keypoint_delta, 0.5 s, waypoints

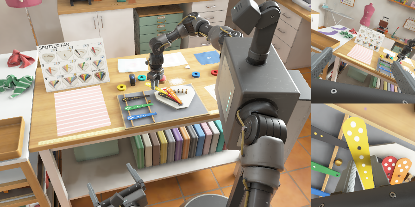R 6 1065 1401, -4 100 3, 62 0 78, 28. L -121 677 460, -49 9 87, 86 -9 49, 110. Camera 1152, 1 65 76, 100 -1 0

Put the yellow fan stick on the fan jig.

R612501493517501533495501472 L500500500499501499499501498
